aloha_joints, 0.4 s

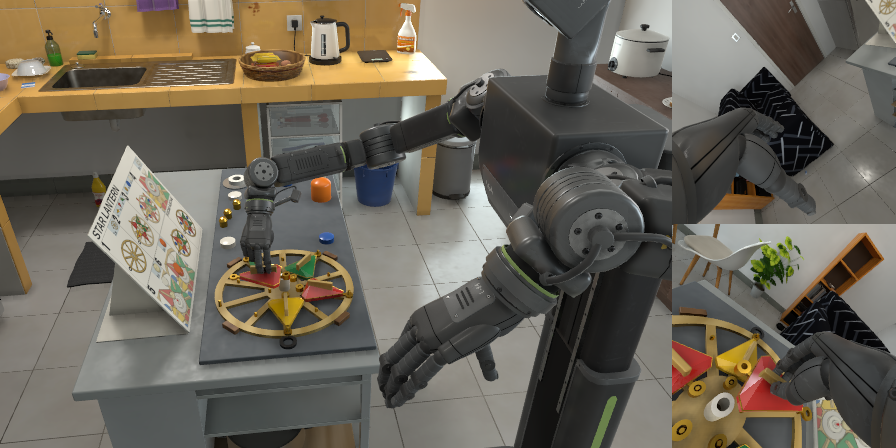R joints 44 41 -45 72 93 -72 -70, 542 -215 106, 0 7 -100, 15 99 7, 4, tips 13 31 104, 20 47 105, 5 48 105, -9 36 47, -18 35 42. L joints 56 119 -39 124 105 -61 16, 358 431 426, 0 0 -100, -100 0 0, 81, tips 13 10 103, 18 -89 104, 3 -90 105, -11 -90 102, -24 -88 86. Torso joints 853. Base. Camera 496 800 830, -9 -85 -52, -99 11 0
[0.972, 2.075, -0.680, 2.171, 1.828, -1.067, 0.283, 1.00, 0.013, 0.010, 0.103, 0.018, -0.089, 0.104, 0.003, -0.090, 0.105, -0.011, -0.090, 0.102, -0.024, -0.088, 0.086, 0.763, 0.710, -0.790, 1.265, 1.630, -1.260, -1.215, 0.04, 0.013, 0.031, 0.104, 0.020, 0.047, 0.105, 0.005, 0.048, 0.105, -0.009, 0.036, 0.047, -0.018, 0.035, 0.042, 0.853, 0.000, 0.000, 0.000]

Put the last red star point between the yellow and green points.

[0.975, 2.078, -0.680, 2.172, 1.832, -1.068, 0.281, 1.00, 0.013, 0.010, 0.103, 0.018, -0.089, 0.104, 0.003, -0.090, 0.105, -0.011, -0.090, 0.102, -0.024, -0.088, 0.086, 0.938, 0.599, -1.005, 1.083, 1.739, -1.278, -1.378, 0.00, 0.014, 0.044, 0.100, 0.019, 0.040, 0.103, 0.005, 0.042, 0.102, -0.009, 0.036, 0.047, -0.018, 0.035, 0.042, 0.853, 0.000, 0.000, 0.000]
